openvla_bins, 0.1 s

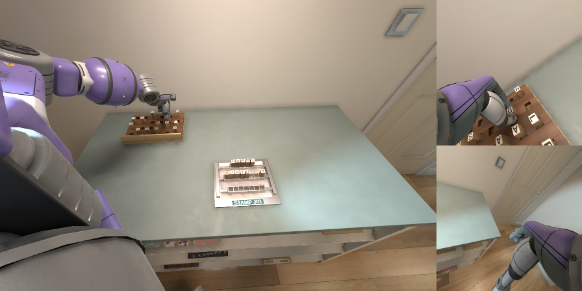R 434 158 138, 0 68 74, 72 -51 47, 96, tips 15 -12 123, 21 106 124, 4 106 125, -13 107 122. L -225 -129 766, 0 68 73, 6 73 -68, 3, tips 15 -33 124, 16 -58 125, 7 -43 73, -10 -40 65. Base. Head 46 47. Camera 525, 0 -68 -74

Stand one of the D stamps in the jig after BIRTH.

128 128 128 128 128 128 255 128 128 128 128 128 128 128 128 128 128 128 128 128 124 124 128 128 128 0 127 126 127 128 128 128 128 128 127 128 128 127 128 128 128 128 128
